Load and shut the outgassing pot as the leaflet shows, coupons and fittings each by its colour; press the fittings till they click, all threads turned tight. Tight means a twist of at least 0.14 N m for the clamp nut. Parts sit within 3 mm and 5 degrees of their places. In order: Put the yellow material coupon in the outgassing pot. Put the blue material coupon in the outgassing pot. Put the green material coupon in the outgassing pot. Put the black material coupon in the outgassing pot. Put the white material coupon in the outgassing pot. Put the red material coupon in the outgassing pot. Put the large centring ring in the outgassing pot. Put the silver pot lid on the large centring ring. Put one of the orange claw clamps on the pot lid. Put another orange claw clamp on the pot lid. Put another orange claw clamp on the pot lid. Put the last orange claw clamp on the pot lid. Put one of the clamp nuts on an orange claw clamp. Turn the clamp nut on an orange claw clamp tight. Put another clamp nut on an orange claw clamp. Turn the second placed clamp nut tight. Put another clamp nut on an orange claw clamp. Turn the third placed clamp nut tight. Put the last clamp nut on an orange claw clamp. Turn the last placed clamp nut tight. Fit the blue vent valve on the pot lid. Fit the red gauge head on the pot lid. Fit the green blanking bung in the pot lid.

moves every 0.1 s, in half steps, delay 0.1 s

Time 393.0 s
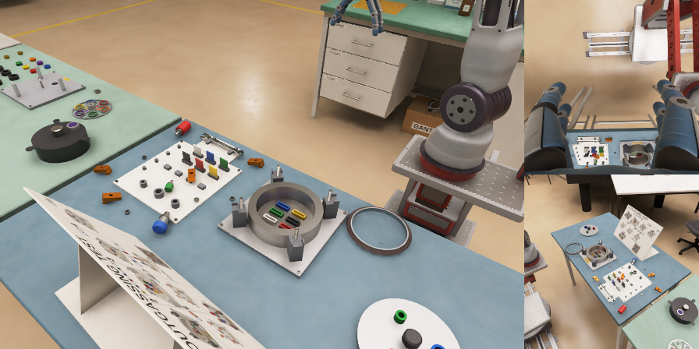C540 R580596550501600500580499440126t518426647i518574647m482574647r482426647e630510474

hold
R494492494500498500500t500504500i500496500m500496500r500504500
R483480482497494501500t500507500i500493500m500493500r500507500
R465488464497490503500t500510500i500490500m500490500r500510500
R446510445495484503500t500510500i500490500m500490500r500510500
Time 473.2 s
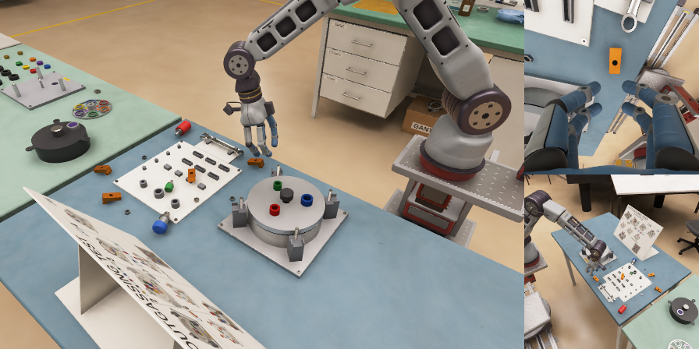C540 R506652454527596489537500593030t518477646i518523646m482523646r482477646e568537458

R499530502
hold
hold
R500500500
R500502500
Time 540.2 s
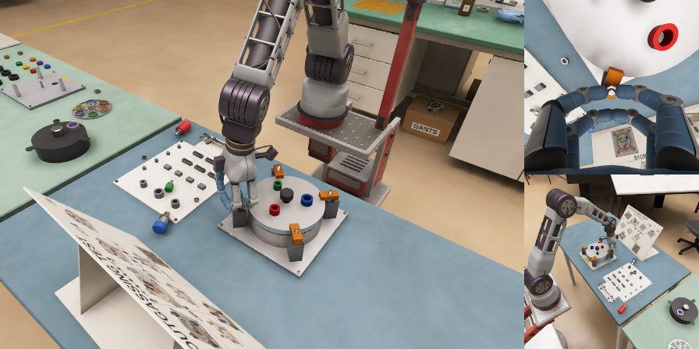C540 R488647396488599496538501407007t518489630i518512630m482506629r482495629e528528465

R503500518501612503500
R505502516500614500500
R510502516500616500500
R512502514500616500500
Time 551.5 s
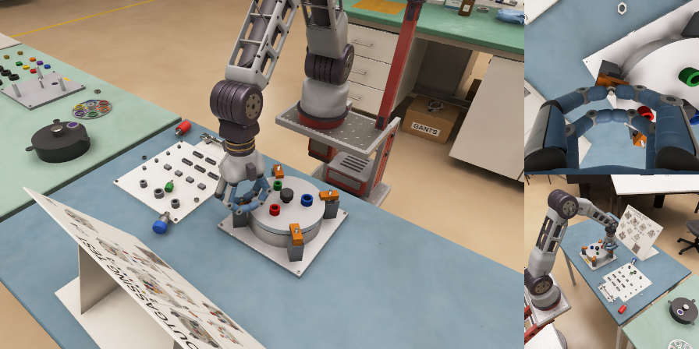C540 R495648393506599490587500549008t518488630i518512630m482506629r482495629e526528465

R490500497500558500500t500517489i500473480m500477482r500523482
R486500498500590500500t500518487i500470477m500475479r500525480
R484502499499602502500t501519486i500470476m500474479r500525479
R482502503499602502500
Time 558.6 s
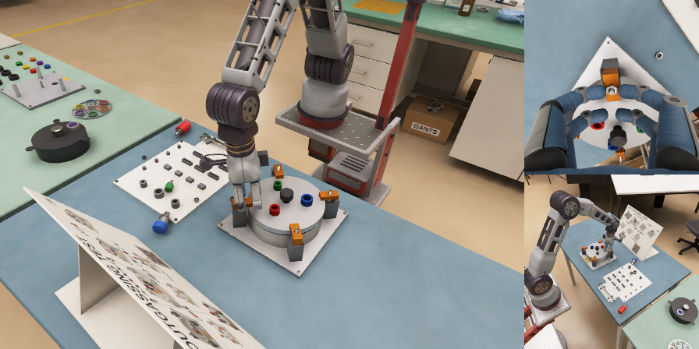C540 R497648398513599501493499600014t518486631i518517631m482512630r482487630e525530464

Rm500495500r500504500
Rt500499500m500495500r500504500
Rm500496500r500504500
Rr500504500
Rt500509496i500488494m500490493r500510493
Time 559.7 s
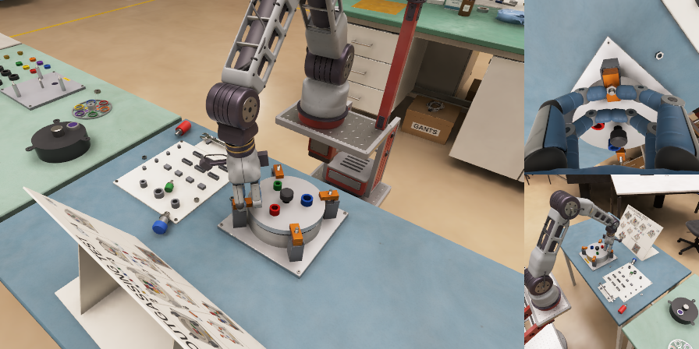C540 R497648398513599501494500600010t518487631i518513629m482504629r482494629e525530464

hold
Rt500520485i500474481m500474479r500525480
Ri500473480m500474478r500526479
hold
Rt499521484m500474477r500526478
hold
R497502501500504500500
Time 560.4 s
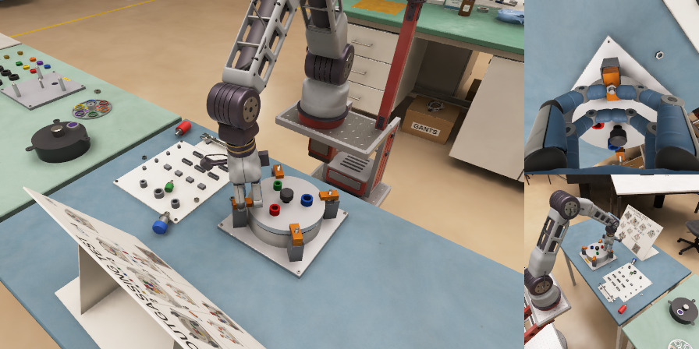C540 R498648398513599501493500600010t519487631i518513629m482504630r482494629e525530464

R499502497500522500500
R497502495500538500500
R497502495501542498500
R497504495501536498500
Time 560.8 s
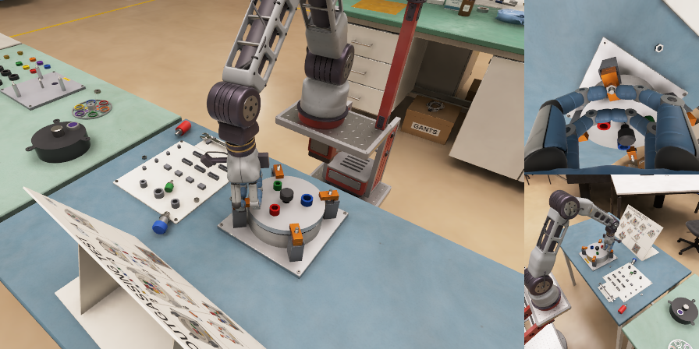C540 R498648397513599498515500599010t517487632i518513629m482504630r482494629e525529464

R497504497502522501500
R496504499502510501500
hold
hold
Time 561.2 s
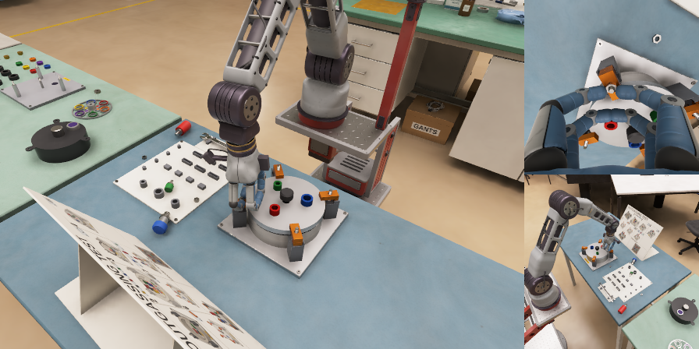C540 R498648396512599497524500597010t517487632i518513629m482504630r482494629e526529464

R500500500500500500500
hold
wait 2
R500500500500500500500t501521482
hold
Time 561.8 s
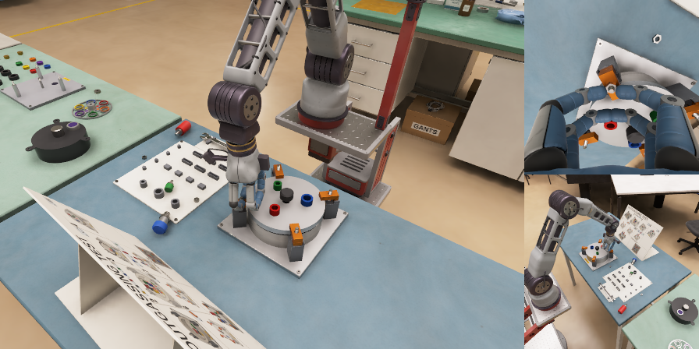C540 R498648396512599497523500597010t517487632i518513630m482504630r482494629e526529464

Rr500525478
Ri500473481m500475477
Rt501516489i500480488m500482485r500518486
Rt500505497i500493497m500495497r500504497
Rt500499500i500499500m500503500r500497500
Ri500501500m500504500r500496500
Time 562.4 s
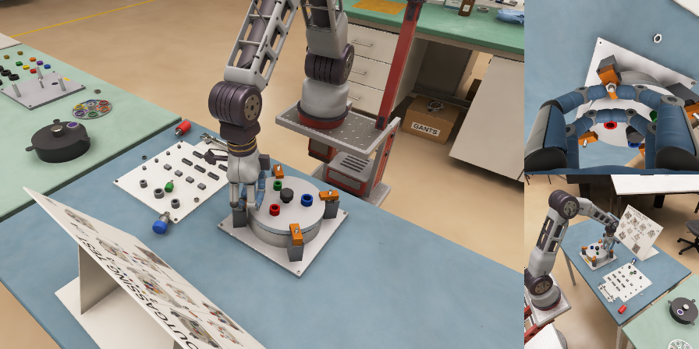C540 R498648396512599497522500597010t518487632i518513630m482504630r482494629e526529464

Rt500499500m500504500
Rt500498500i500502500r500498500
Rt500496499i500504500m500503500r500497500
Rt500495499i500508500m500508500r500492501
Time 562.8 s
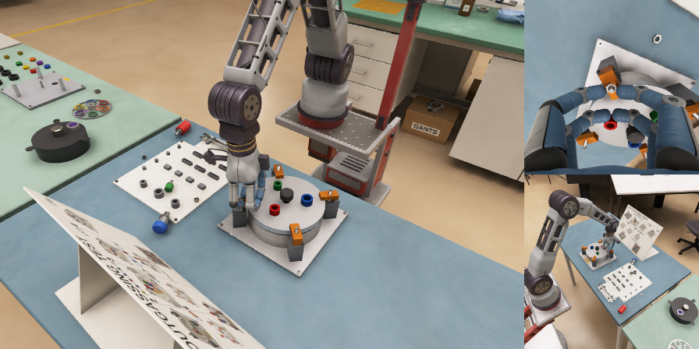C540 R498648396512599497523500597013t518485632i518514630m482508630r482490629e526529464

Rt500498499i500506501m500509501
Rt500500499i500503501
Ri500500501
R498498499500502500500t500501499i500498500m500501500
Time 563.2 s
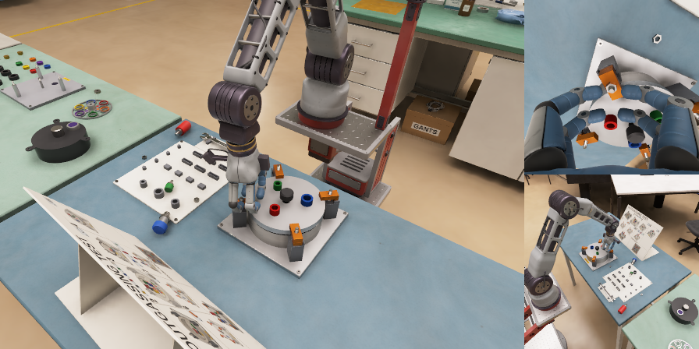C540 R498648396512599497523500597023t518482631i518520630m482517630r482483630e526529464

R496496501t500501500i500497500
R497496501501502498500m500499500r500501500
hold
hold
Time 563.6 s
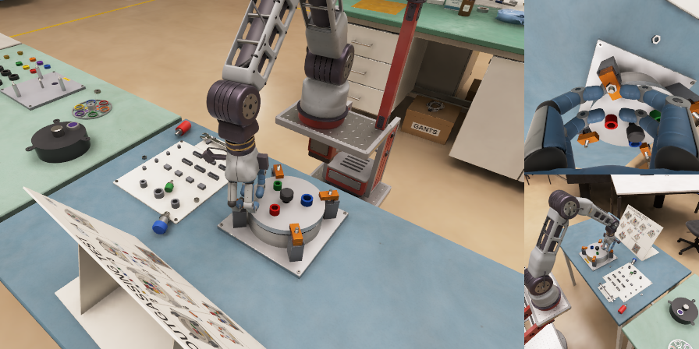C540 R497647396513599497524500597019t518483631i518518631m482517631r482482630e526529465

R499500502500496500500
R501502504500470500500
R501504509500448500500
R501506504500462500500
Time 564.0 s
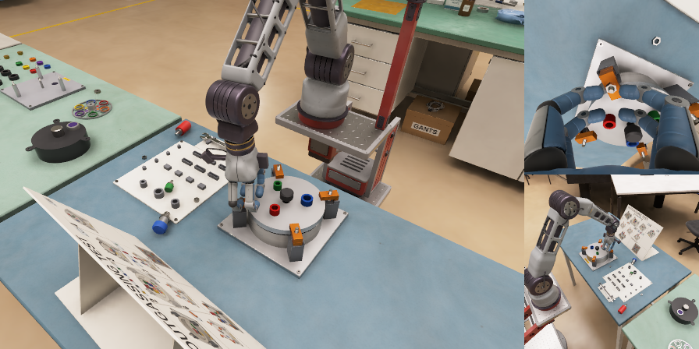C540 R497647397513599498515499599018t518483631i518517631m482517631r482483630e525529464

R501504503t500501500i500498500m500498500r500501500
Rt500504500i500495500m500495500r500505500
R500500500t500505500i500495500
Ri500499500m500495500r500505500
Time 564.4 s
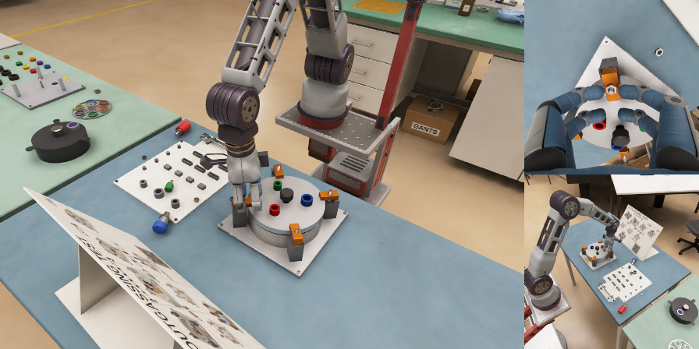C540 R498648398513599501498500600016t518484631i518516631m482515631r482485630e525530464

Rt500499499m500495500r500505500
Ri500500499m500495500r500505500
Rm500495500r500505500
Rm500495500r500505500
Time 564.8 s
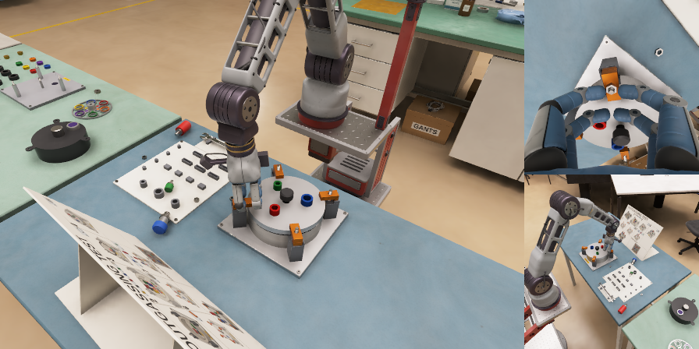C540 R498648397513599501499499600015t518485630i518516631m482509631r482491630e525530464

Rt500504499i500494498m500495497r500504498
Rr500504497
Rt500505499i500493498m500495497r500504497
Rt500504499i500495498m500495497r500505497
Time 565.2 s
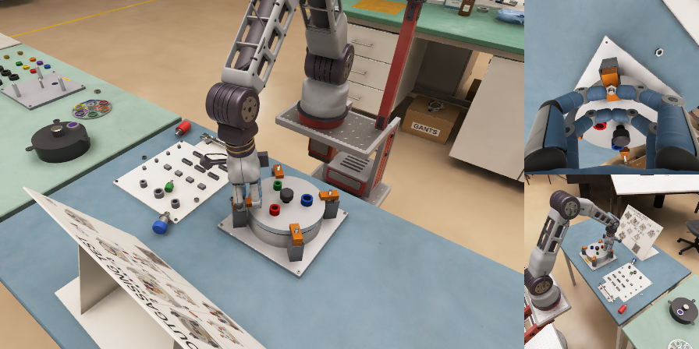C540 R498648397513599501499499600009t518488630i518513630m482506630r482494630e525530464

Ri500494498m500494497r500506497
Rt500504499m500493497
Rr500507497
Rt500504498i500493497
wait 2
R499502496500520500500
R500502494500540500500t500505497i500492496m500492495r500508495
R500502494500542500500i500491495m500491494r500509494
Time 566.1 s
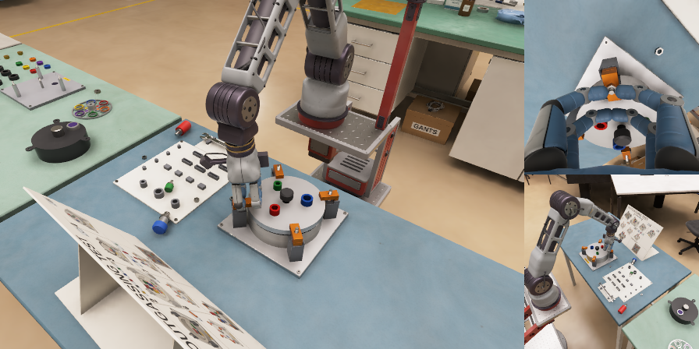C540 R498648397513599500505499600008t518489630i518513630m482506631r482494630e525530464

R500502494500534500500
R499502496500520500500t501507496i500489494m500489493r500511493
hold
Rt500508495i500487493m500488492r500512492
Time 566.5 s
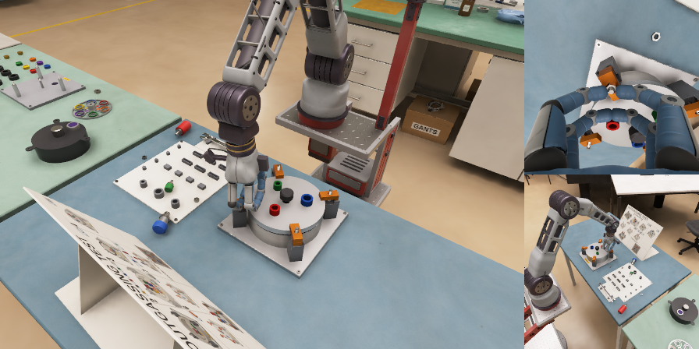C540 R498648396512599497529499596008t518488630i518513630m482506630r482494630e526529464

hold
Rt500509495i500486493m500487492r500513492
Rt500510494i500485492m500486491r500514491
R500500500
Ri500484490m500485489r500515490
Rt500511493i500483490m500484489r500516490
hold
Rt500510493i500484491m500485490r500515491
Rt500504497i500493496m500493496r500506496
Rt500499500i500500501m500501500r500499500
Ri500501500r500498500
Rt500499500m500502500r500498500
